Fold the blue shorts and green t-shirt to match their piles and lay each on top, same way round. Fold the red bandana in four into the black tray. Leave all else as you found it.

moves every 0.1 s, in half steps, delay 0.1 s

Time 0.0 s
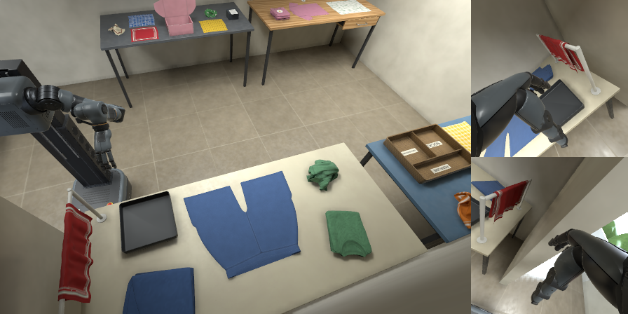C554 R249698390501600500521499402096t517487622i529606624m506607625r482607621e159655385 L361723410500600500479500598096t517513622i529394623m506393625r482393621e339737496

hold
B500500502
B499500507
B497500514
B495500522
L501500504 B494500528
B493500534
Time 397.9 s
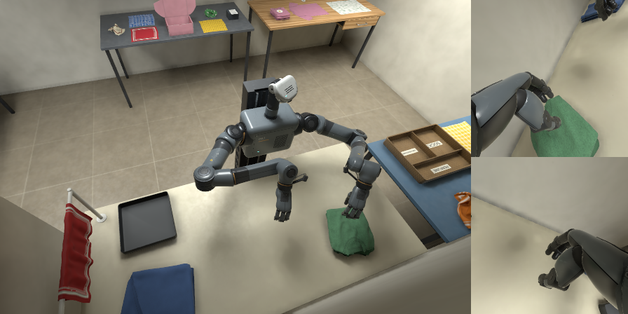C554 R565753357500600499490499400044t517517623i526577625m506577624r485577621e476716378 L642753362500600500532500595044t517483624i526423625m506423625r485423621e679742462

L500500500
R499498501
R499494501 L500494500
R500484500e500486500 L500482500e500486500
R500472500e500472500 L500472500e500472503
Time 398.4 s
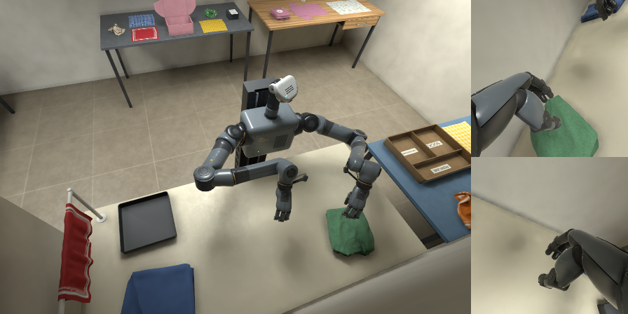C554 R565752357500600500490500400044t517517623i526577625m506577624r485577621e476714378 L643752362500600500532500595044t517483624i526423625m506423625r485423621e679741462

R500462500e500462500 L499462501e500462503
R499454501e500458500 L499454501e500458500
R500446500e500454500 L500446500e500454497
R500452500e500454500 L500452500e500456500
R501456501e500456500 L500456500e501456501
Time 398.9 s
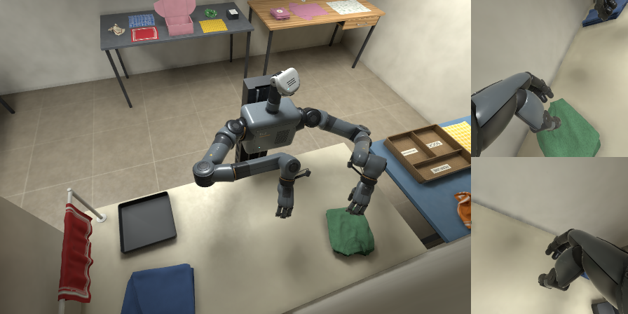C554 R565740357500600500490500400044t517517623i526577625m506577624r485577621e476702378 L643739362500600500532500595044t517483624i526423625m506423625r485423621e679729461

R501460501e500460500 L500460500e500460500
R500460500e500462500 L500460500e500462500
R500462500e499462501 L500462500e499464501
R500462500e499460501 L500462500e500462503
R500462500e499462501 L500462500e500462503
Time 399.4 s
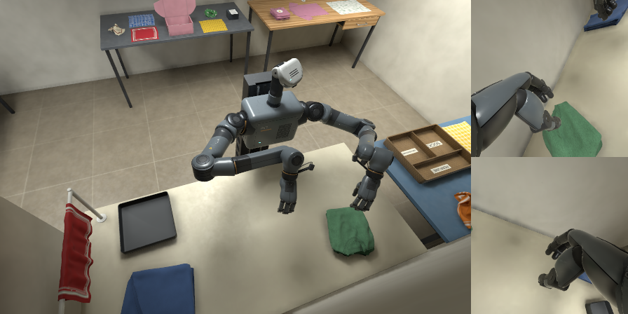C554 R565729357500600500490500400044t517517623i526577625m506577624r485577621e476691378 L643728362500600500532500595044t517483624i526423625m506423625r485423621e679718461

R500462500e500464500 L500462500e500462500
R500464500e500464500 L500462500e500464500
R500464500e499464501 L499464501e500464500
R500468500e499468501 L499468501e500468503
R500468500e500468500 L500468500e499468501
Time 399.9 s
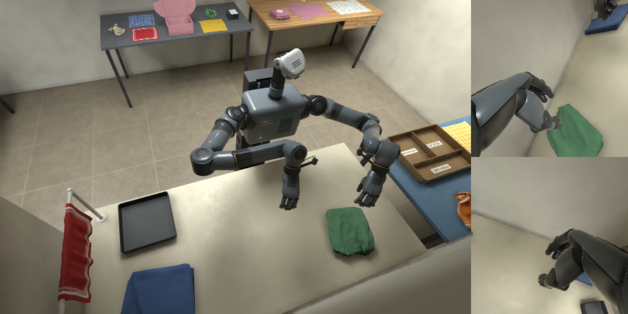C554 R565718357500600500490500400044t517517623i526577625m506577624r485577621e476681378 L642718363500600500532500595044t517483624i526423625m506423625r485423621e679708461

R500462500e500462500 L500462500e499462501
R499456501e499458501 L500458500e500458500
R499462501e499462501 L500462500e500462500
R500470500e500466500 L500470500e500466503
R500478500e499470499 L500478500e500470506
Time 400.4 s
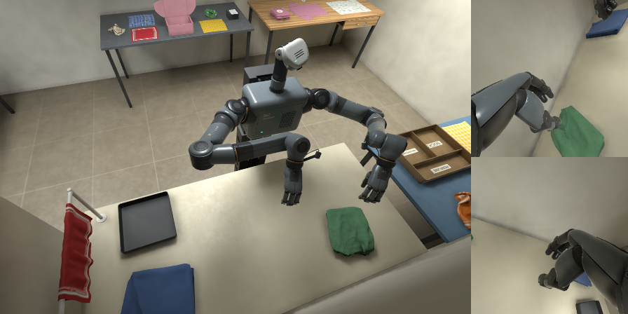C554 R565708357500600500490500400044t517517623i526577625m506577624r485577621e476671378 L643708363500600500532500595044t517483624i526423625m506423625r485423621e679697461

R500488500e497482500 L500488500e500482503
hold
hold
hold
hold
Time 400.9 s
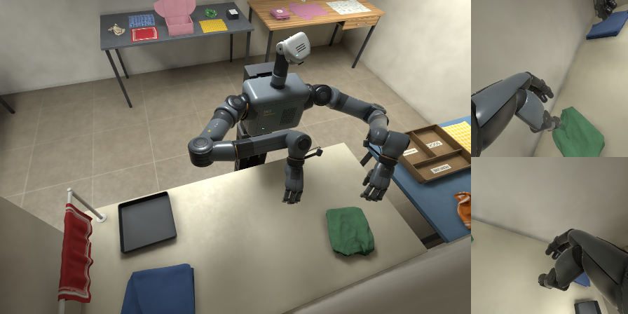C554 R565706357500600500490500400044t517517623i526577625m506577624r485577621e476669378 L643706362500600500532500595044t517483624i526423625m506423625r485423621e679695462

hold
B496500500
B484500500
B470500501
B457500501
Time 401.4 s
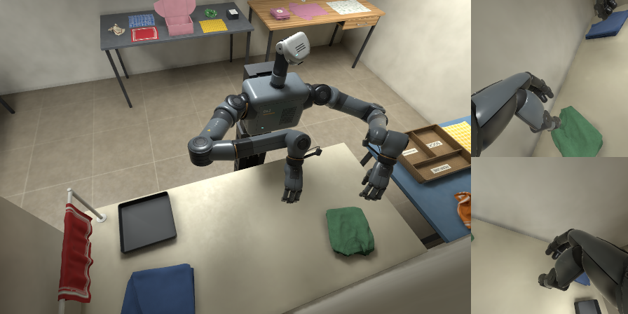C554 R564707361499600500490500400044t517517623i526577625m506577624r485577621e474669385 L641707367500600501532499595044t517483624i526423625m506423625r485423621e677695468

R496492518499500499500 L494490517497500500500 B448500501
B444500500
B445500501
B450500501
B460500501
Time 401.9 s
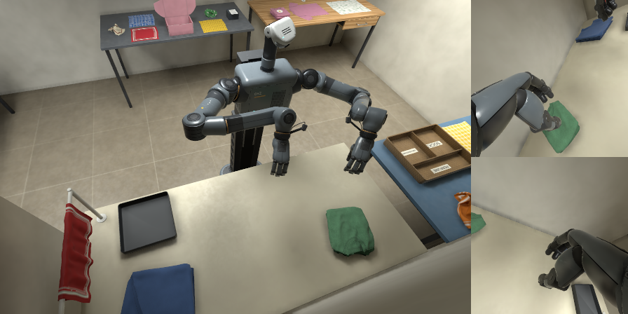C554 R555705393500600499490499400044t517517623i526577625m506577624r485577621e466669413 L632705398500600499532501595044t517483624i526423625m506423625r485423621e669695497

B472500500
B487500500
B497500497
B501500491
B501500483
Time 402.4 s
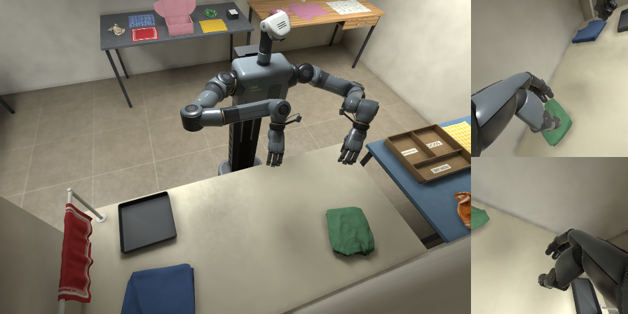C554 R552706399500600500490500401044t517517623i526577625m506577624r485577621e463669420 L630706404500600499533501595044t517483624i526423625m506423625r485423621e667695503

B500500476
R494496506 L493496504 B500500470
B500500463
R497500500 B500500457
B500500452
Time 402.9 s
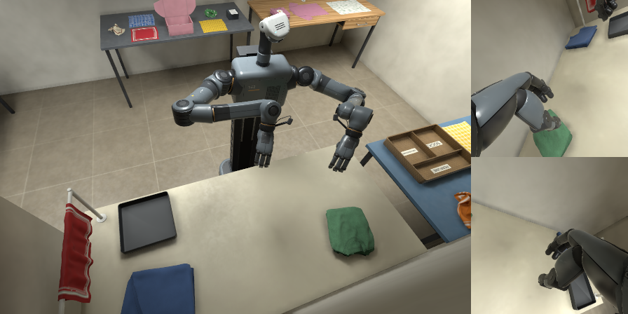C554 R536706398500600500477500403044t517517623i526577625m506577624r485577621e451669431 L614706393500600499544501590044t517483624i526423625m506423625r485423621e663695487

B500500447
R499500501 B500500441
L497498503 B500500436
B500500432
R497500500 B500500428
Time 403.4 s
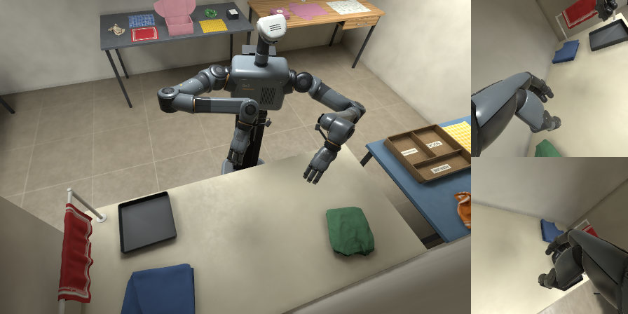C554 R507706402500600500456500410044t517517623i526577625m506577624r485577621e432669453 L582706379500600500563501577044t517483624i526423625m506423625r485423621e651695459

L499500499 B500500424
B500500422
R499498501 B500500420
B500500418
B500500416
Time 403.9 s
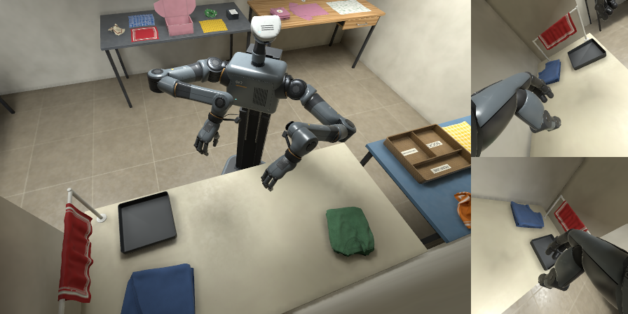C554 R472706416500600500431500428044t517517623i526577625m506577624r485577621e416669488 L537706372500600500584500555044t517483624i526423625m506423625r485423621e627695428

R500500503 B500500416
B500500416
B500500418
B500500419
B500500421
